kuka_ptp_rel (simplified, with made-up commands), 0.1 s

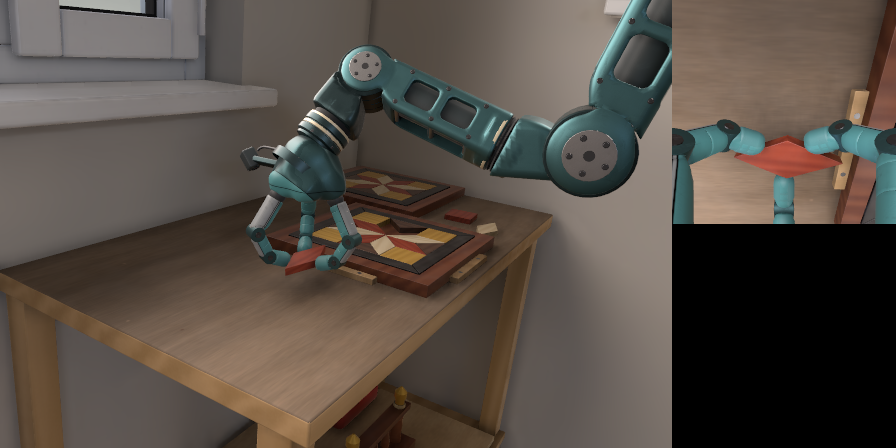R joints -39 8 100 31 -82 131, 345 286 29, 0 0 -100, 1 -100 0, 38, tips 0 -27 136, 24 14 137, -24 14 137. Torso joints 732. Base. Camera -275 598 308, 83 -47 -30, -47 -88 8

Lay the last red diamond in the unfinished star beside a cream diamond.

PTP_REL {A1 4.76, A2 -1.00, A3 1.97, A4 1.14, A5 -1.81, A6 -1.30}
GRIP(35.2)
